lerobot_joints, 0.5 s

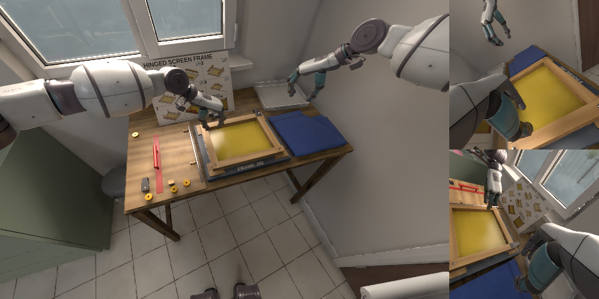R joints 113 70 -97 95 107 -51 -30, 728 -400 223, -1 0 -100, 68 74 -1, 50, tips 22 23 153, 30 93 155, 6 93 154. L joints 104 34 -97 93 100 -45 -27, 707 -31 113, -3 -1 -100, -19 98 -1, 19, tips 21 -31 154, 23 -85 155, 9 -55 93. Torso joints 485. Base. Head -8 54. Camera 186 -10 640, 59 -8 -80, -13 -99 0
{"right_j1.pos": 113.5, "right_j2.pos": 70.3, "right_j3.pos": -97.0, "right_j4.pos": 95.0, "right_j5.pos": 107.4, "right_j6.pos": -51.1, "right_j7.pos": -29.7, "right_grip.pos": 42, "right_thumb_x.pos": 21.7, "right_thumb_y.pos": 22.6, "right_thumb_z.pos": 153.4, "right_index_x.pos": 29.6, "right_index_y.pos": 92.9, "right_index_z.pos": 154.8, "right_middle_x.pos": 6.0, "right_middle_y.pos": 93.0, "right_middle_z.pos": 154.4, "left_j1.pos": 103.8, "left_j2.pos": 33.9, "left_j3.pos": -97.0, "left_j4.pos": 93.3, "left_j5.pos": 100.2, "left_j6.pos": -44.6, "left_j7.pos": -27.1, "left_grip.pos": 16, "left_thumb_x.pos": 21.5, "left_thumb_y.pos": -31.0, "left_thumb_z.pos": 153.7, "left_index_x.pos": 22.8, "left_index_y.pos": -85.1, "left_index_z.pos": 154.9, "left_middle_x.pos": 8.8, "left_middle_y.pos": -54.6, "left_middle_z.pos": 93.3, "t1.pos": 485.1, "forward.pos": 0.0, "left.pos": 0.0, "turn_left.pos": 0.0, "pan.pos": -7.7, "tilt.pos": 53.6}

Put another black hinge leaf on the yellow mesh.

{"right_j1.pos": 113.5, "right_j2.pos": 70.3, "right_j3.pos": -97.0, "right_j4.pos": 95.0, "right_j5.pos": 107.3, "right_j6.pos": -51.2, "right_j7.pos": -29.7, "right_grip.pos": 42, "right_thumb_x.pos": 21.6, "right_thumb_y.pos": 22.6, "right_thumb_z.pos": 153.4, "right_index_x.pos": 29.6, "right_index_y.pos": 93.0, "right_index_z.pos": 154.8, "right_middle_x.pos": 6.0, "right_middle_y.pos": 93.6, "right_middle_z.pos": 154.5, "left_j1.pos": 103.3, "left_j2.pos": 49.0, "left_j3.pos": -97.7, "left_j4.pos": 106.3, "left_j5.pos": 100.0, "left_j6.pos": -44.3, "left_j7.pos": -30.7, "left_grip.pos": 16, "left_thumb_x.pos": 21.6, "left_thumb_y.pos": -31.0, "left_thumb_z.pos": 153.7, "left_index_x.pos": 22.7, "left_index_y.pos": -85.3, "left_index_z.pos": 154.9, "left_middle_x.pos": 8.8, "left_middle_y.pos": -54.6, "left_middle_z.pos": 93.4, "t1.pos": 485.2, "forward.pos": 0.0, "left.pos": 0.1, "turn_left.pos": 0.0, "pan.pos": -7.6, "tilt.pos": 53.6}
